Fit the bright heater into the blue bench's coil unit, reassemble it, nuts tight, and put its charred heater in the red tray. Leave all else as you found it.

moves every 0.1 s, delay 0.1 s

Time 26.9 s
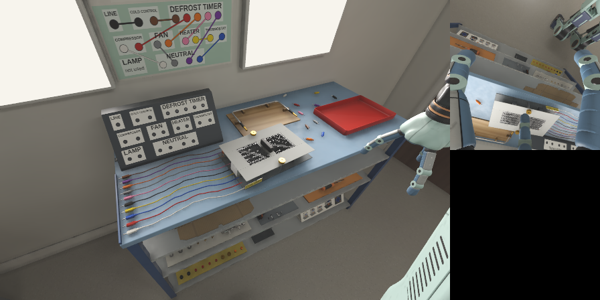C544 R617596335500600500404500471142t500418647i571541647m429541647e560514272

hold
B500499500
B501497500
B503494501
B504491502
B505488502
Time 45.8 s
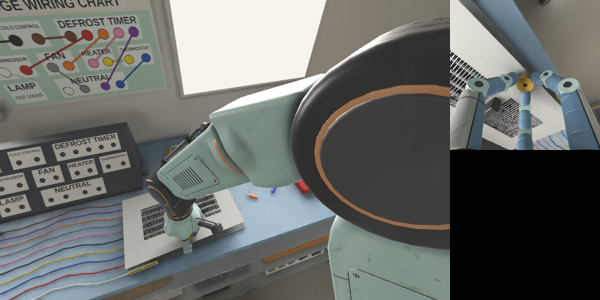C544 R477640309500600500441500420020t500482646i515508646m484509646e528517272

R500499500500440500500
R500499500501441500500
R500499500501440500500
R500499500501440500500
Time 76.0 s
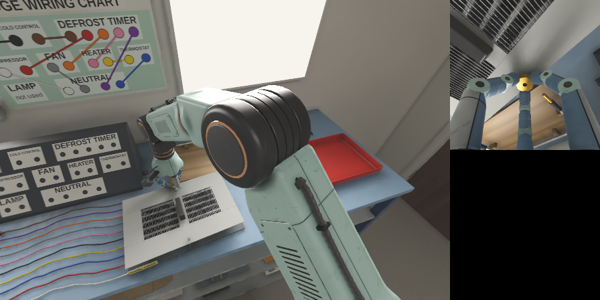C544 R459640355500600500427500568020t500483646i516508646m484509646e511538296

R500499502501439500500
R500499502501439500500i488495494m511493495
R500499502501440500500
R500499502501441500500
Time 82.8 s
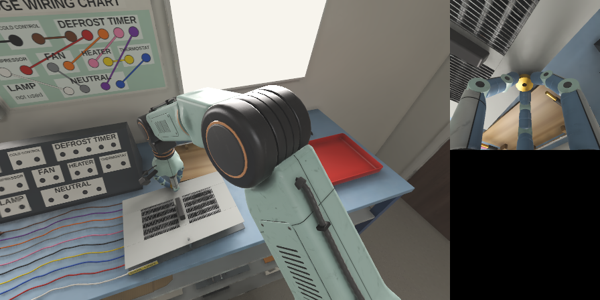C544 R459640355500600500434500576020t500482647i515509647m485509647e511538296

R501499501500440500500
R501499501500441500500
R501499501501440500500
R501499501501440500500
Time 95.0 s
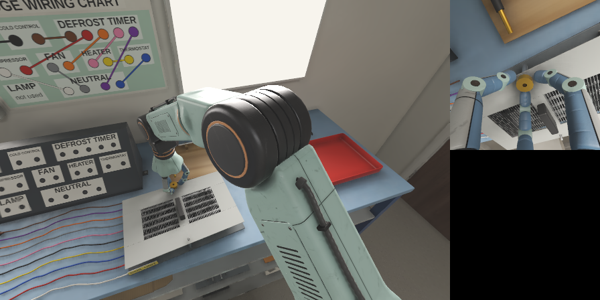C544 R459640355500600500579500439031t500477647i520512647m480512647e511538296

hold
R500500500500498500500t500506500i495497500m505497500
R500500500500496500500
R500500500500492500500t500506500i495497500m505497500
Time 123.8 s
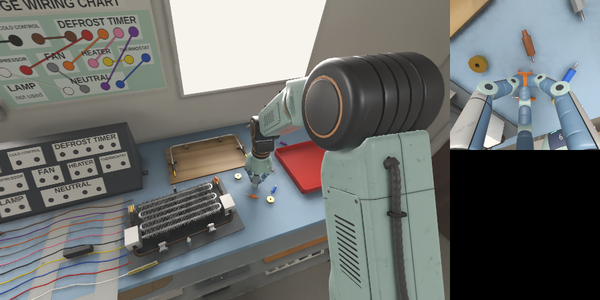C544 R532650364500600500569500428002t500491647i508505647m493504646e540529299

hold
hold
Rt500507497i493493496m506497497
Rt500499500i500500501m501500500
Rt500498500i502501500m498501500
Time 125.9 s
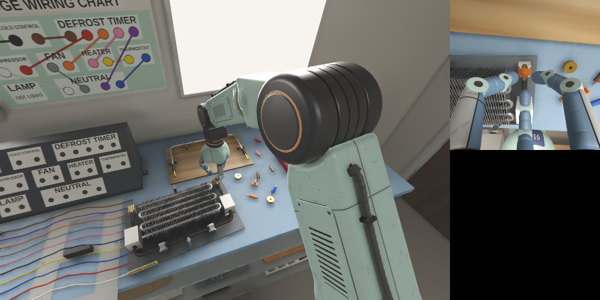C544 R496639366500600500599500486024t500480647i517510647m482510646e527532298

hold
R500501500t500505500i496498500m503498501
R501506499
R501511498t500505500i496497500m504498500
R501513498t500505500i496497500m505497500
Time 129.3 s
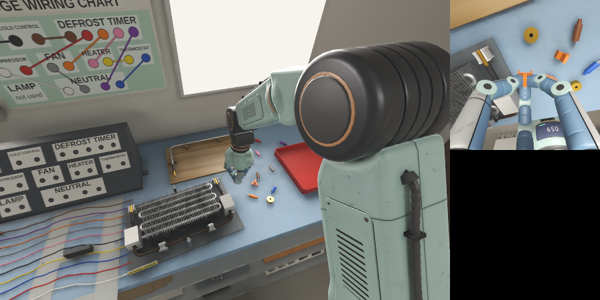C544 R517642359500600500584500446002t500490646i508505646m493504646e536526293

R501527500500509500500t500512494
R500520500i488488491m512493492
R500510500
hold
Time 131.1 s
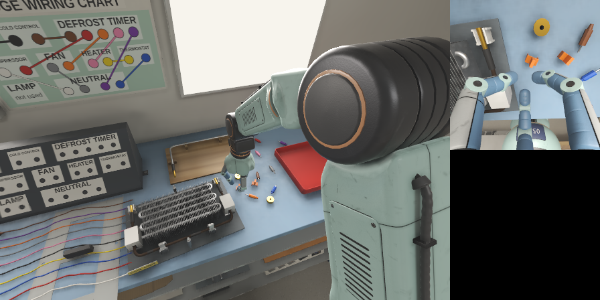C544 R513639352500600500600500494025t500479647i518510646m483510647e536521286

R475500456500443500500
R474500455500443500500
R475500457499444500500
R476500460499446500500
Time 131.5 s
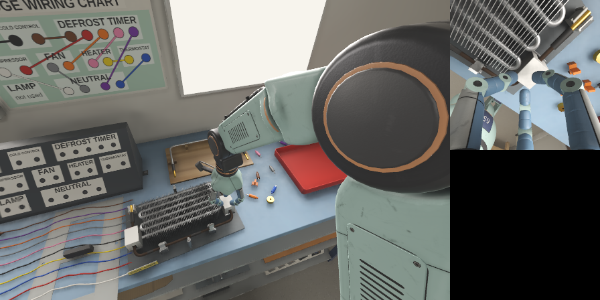C544 R502639333500600501570499571025t500479647i518510646m483510647e534517277

R481502468499455500500
R487504477500466500500
R493503488499481500500
hold
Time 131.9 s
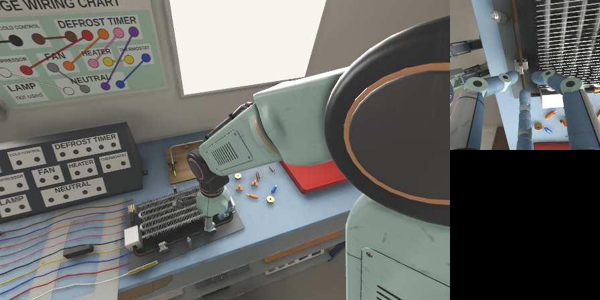C544 R494640321500600501517499599025t500479647i518510646m483510647e534516274

hold
hold
R500506500t500505500i496498501m505497500
R499512500500500500500
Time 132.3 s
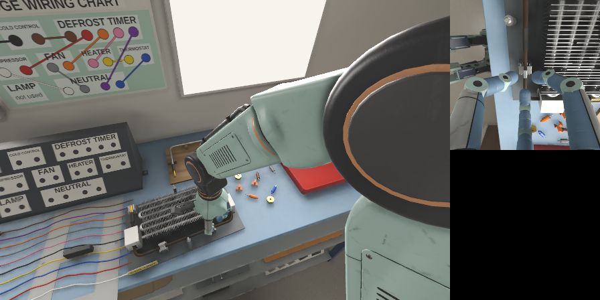C544 R494640321500600500515500599024t500480647i518510646m483510647e533516274

R499513500t500505500i496498500m505497500
R499510500t500505500i494497500m505497500
R500507500t500505500m505497500
Rt500505500i495497500m505497500
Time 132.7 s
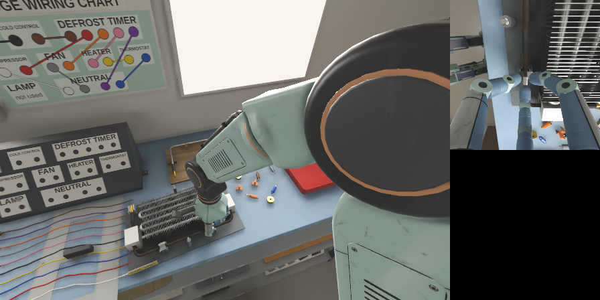C544 R493645321500600500515500599011t500487647i512507647m489506647e531518277

R500501500t500505500i495497500m506497500
R500501500t500501499i498499499m502499499
Rt500508496i489494493m511494493
Rt500515490i480488485m520488484
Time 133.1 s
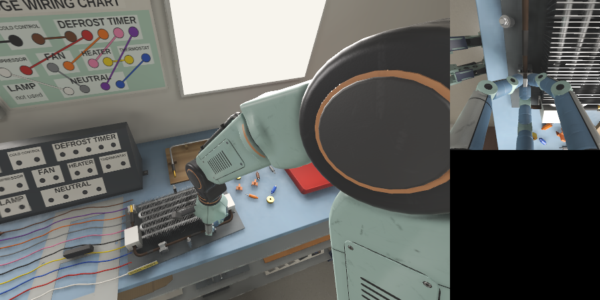C544 R493645321500600500515500599005t500489647i510506648m492505648e531518277

Rt500520487i475485480m525485479
R500500500t500519488m524486480
Rt500518489m523486482
R500499500500500500500i477486482
R500498500
R499496500
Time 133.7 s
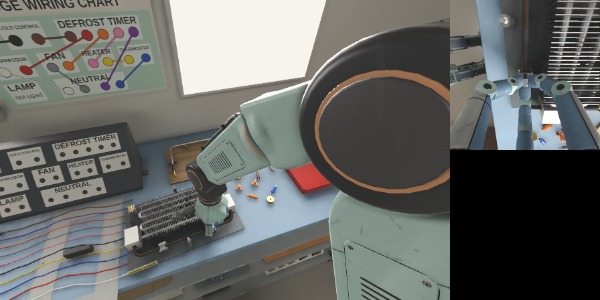C544 R494646321500600500514500599001t500491646i508505646m494504646e531518277

R499494500
R499493500
R500495500i480483483m521489484
R500498500t500514491i485486487m515493488
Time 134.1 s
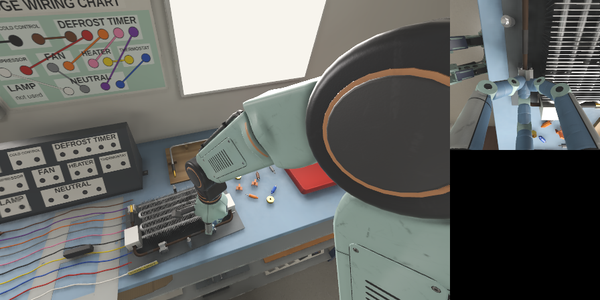C544 R494643321500600500514500599000t500492645i502507644m498499643e532517276

Rt500509495i492490493m509497494
Rt500502501i502495502m498503504
hold
Rt500503501i500494501
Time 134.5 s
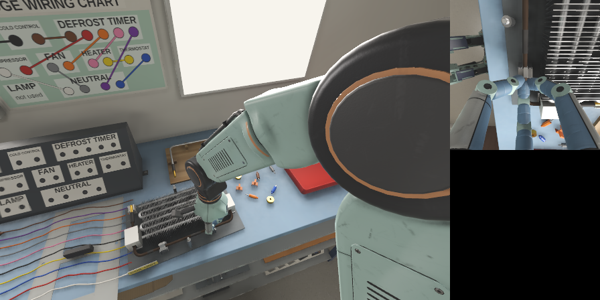C544 R494643321500600500514500599000t500490647i507507648m497500645e532517276

Rt500503498i497495497m501501500
Rt500510494i487492492m510496494
Rt500508495i490494493m507497495
R500499500t500499498i500500497m497503499
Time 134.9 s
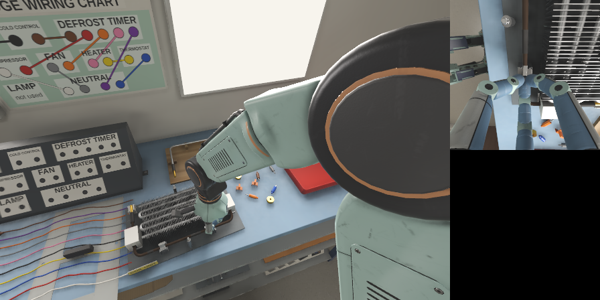C544 R494643321500600500514500599000t500491647i507504647m497501646e532517276

R500498500t500491499i508505499m488507501
R500498500t500490500i510505500m487508502
R500495500
R499491500
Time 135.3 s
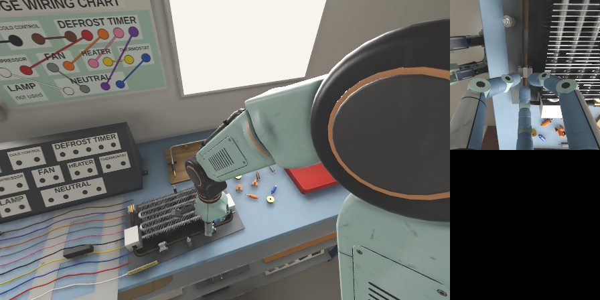C544 R494642321500600500514500599020t500481647i516509647m485508647e533516275

R499492500i502501500m498502500
hold
hold
hold
R501505499t500506500i496498500m505497500
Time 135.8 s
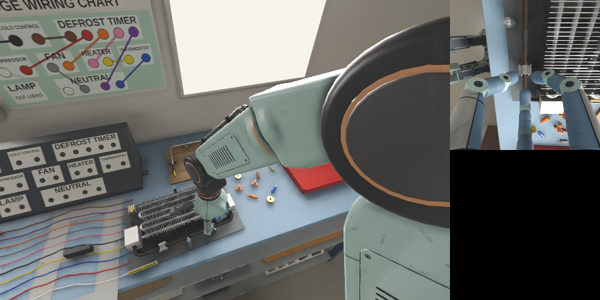C544 R493640321500600500514500599024t500480647i517510647m483510647e533516274

R501510499
R500512500t500506500i496498500
R500510500t500506500i495498500m505497500
R500507500t500505500i495498500m505497500
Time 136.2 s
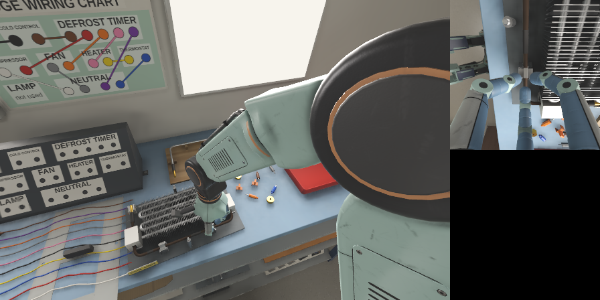C544 R493644321500600500514500599013t500486647i514508647m488507647e532517276

R500504500t500506500i495497500m505497500
Rt500501500i500500499m505497500
Ri500500499m505497499
Rt500508496i491494495m507496495
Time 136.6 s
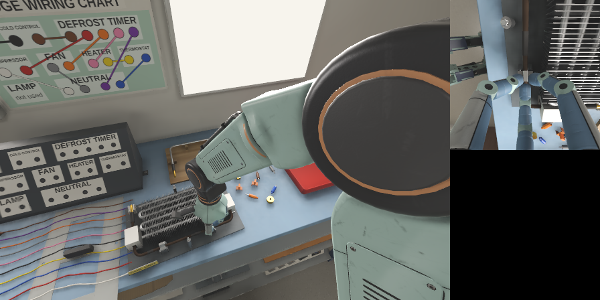C544 R493645321500600500514500599006t500489648i512508647m493504647e531517277

R501502501500500500500
hold
hold
Rm502498499
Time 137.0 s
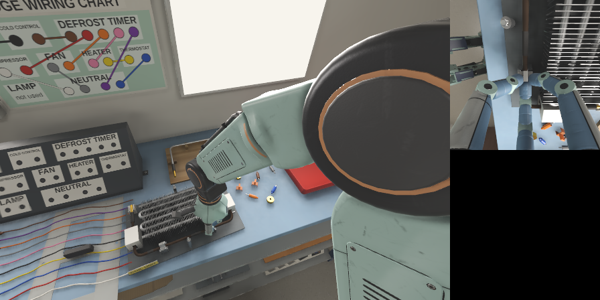C544 R493645321500600500514500599003t500489648i512507647m498502644e531517277

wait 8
R501501500t500507496i492495496m500499499
R501499500t500502498i497497498m495502501
R501498500t500495499i502500499m490506502
R500497500500500499500t500493500i504501500m488507503
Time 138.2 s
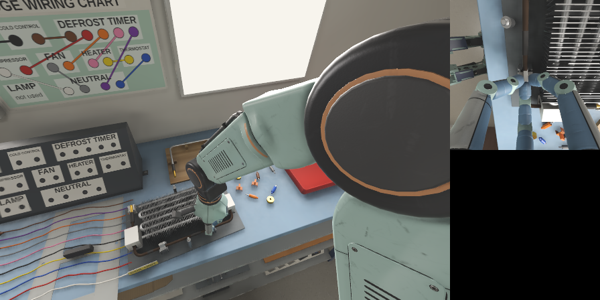C544 R493644321500600500514500599005t500489646i511507646m494504645e532517276

R498497499502500495500t500493500i504502500
R496499498504500491500
R495500498505500488500t500499500i501501500
R495499498506500486500
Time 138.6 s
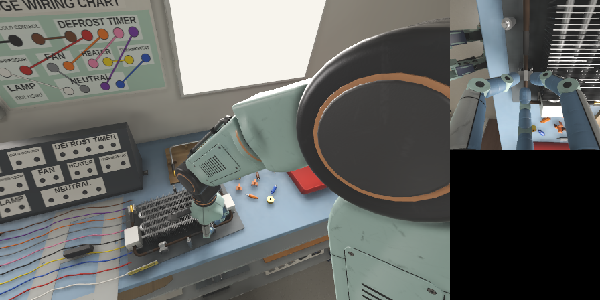C544 R493643320512599504514494599019t500483646i515508646m485509647e529518276

R495499498506500486500
R495499498505500488500
R496500499504500489500
R497500499504500491500
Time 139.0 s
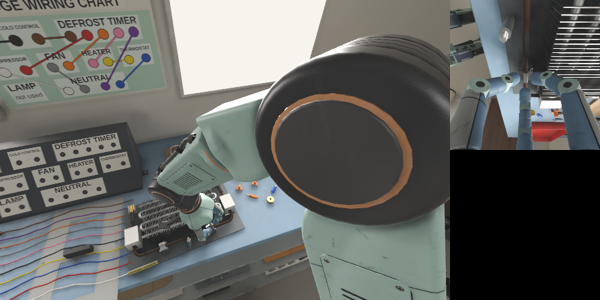C544 R491643320530595512512484598018t500483646i515509646m485509647e521521277

hold
hold
R500500500500500500500
hold
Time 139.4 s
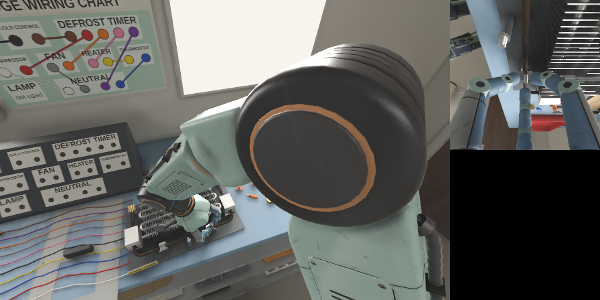C544 R491643320534593514511482598018t500483646i515509646m485509647e519522277

Rt500504500i496498500m505497500
R501502500
R501504500500500499500t500504500i496498500m505497500
R501504501t500504500i496498500m505497499
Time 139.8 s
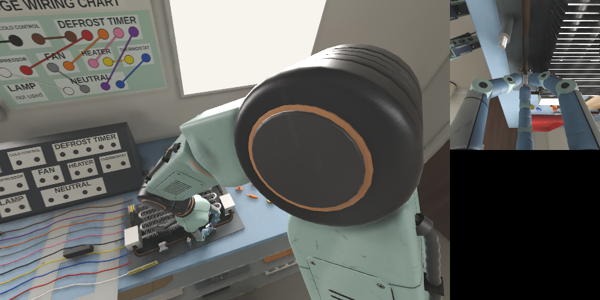C544 R491644320534593514511482598010t500487646i511507646m489506647e519522278

R501503501t500504500i496498500m505497499
Ri499499501m505497500
Rt500499500i502500500
Rt500504498i495496497m504497497
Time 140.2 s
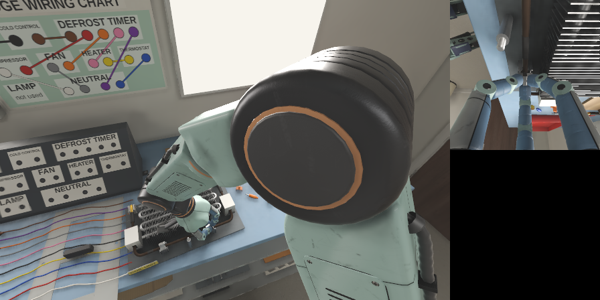C544 R491644320535593514511481598004t500489647i509506647m493504647e519522278

Rt500509495i489493493m509495493
Rt500513494i485491491m513492490
Rt500512494m513493491
hold
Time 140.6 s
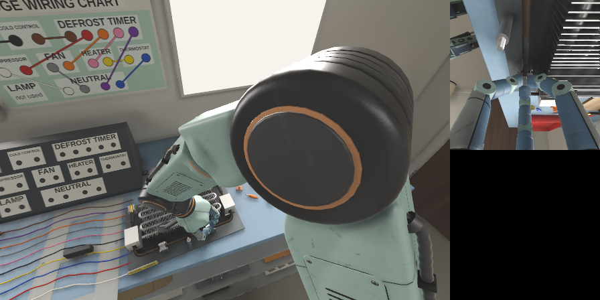C544 R491644320535593514511481598001t500490646i507505646m494503645e519522278

R499499500
R499497500m512493492
R499495500499500502500
R500494500498500505500
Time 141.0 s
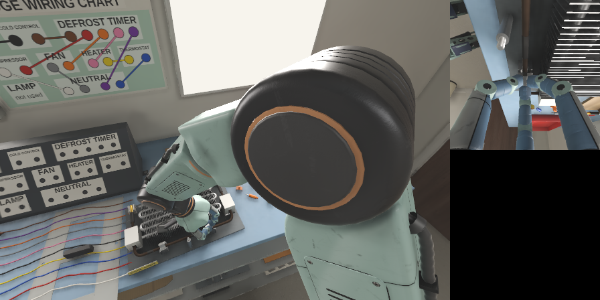C544 R491643320534593513511482598001t500490646i507505646m494503645e520522278

R501494500496500509500
R501494500495500512500
R501494501494500514500
R502495501494500515500i488490491
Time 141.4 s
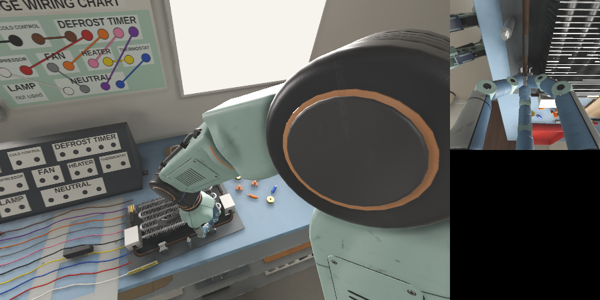C544 R491641320518598507513491599001t500490646i507506646m494503645e527518275

R502496501494500514500
R502498501495500512500
R501499501497500508500
hold
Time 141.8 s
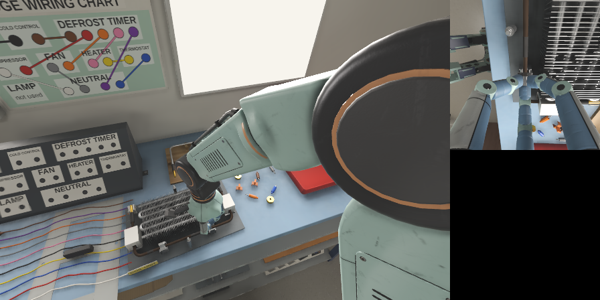C544 R491640320500600500514500599001t500490646i507505646m494503645e532516274

hold
hold
R500497500
R501492501
R508488506499500502500
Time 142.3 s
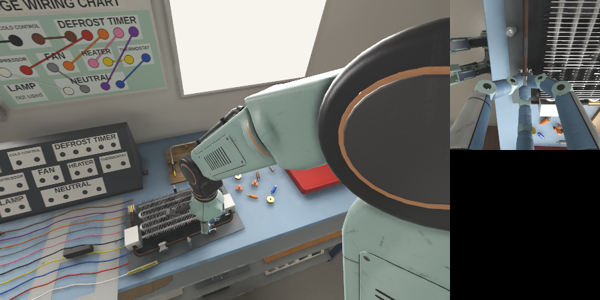C544 R491639320500600500514500599001t500490646i507505646m494503645e533516273

R518487513498500504500
R531492522497499505500
R540498529497499506500i488489491m511494493
R544500533498499506500
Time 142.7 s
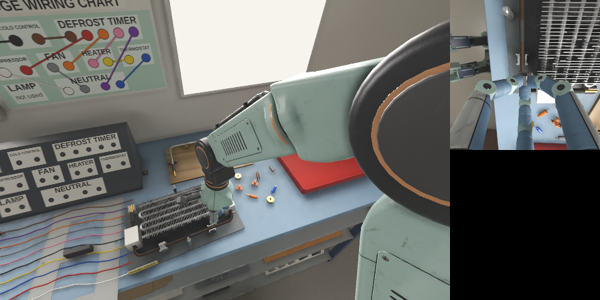C544 R501635327494600497513504599001t500490646i507505646m494503645e539515273

R545501534498498505500
R543508531498498504500
R539515529498498504500
R525527518498499503500
